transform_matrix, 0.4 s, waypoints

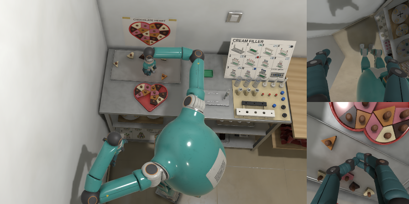R 476 -400 879, 0 -1 -100, 56 83 -1, 0, tips 0 -4 144, 12 4 146, -12 4 146. L 309 208 1023, 0 0 -100, 0 -100 0, 126, tips 0 75 145, 12 -74 147, -12 -74 147. Base. Camera -99 534 2661, 22 -38 -90, -86 -51 0
right matrix: -0.830 0.558 0.001 0.476 0.558 0.830 -0.011 -0.400 -0.007 -0.009 -1.000 0.879; gripper: 0.000; thumb: 0.000 -0.004 0.144; index: 0.012 0.004 0.146; middle: -0.012 0.004 0.146
left matrix: 1.000 0.003 0.000 0.309 0.003 -1.000 -0.004 0.208 0.000 0.004 -1.000 1.023; gripper: 0.126; thumb: 0.000 0.075 0.145; index: 0.012 -0.074 0.147; middle: -0.012 -0.074 0.147
base: 0.000 0.000 0.000

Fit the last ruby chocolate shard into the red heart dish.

right matrix: -0.598 0.802 0.002 0.537 0.801 0.598 -0.014 -0.509 -0.012 -0.007 -1.000 0.862; gripper: 0.026; thumb: 0.000 -0.022 0.145; index: 0.012 0.021 0.146; middle: -0.012 0.021 0.146
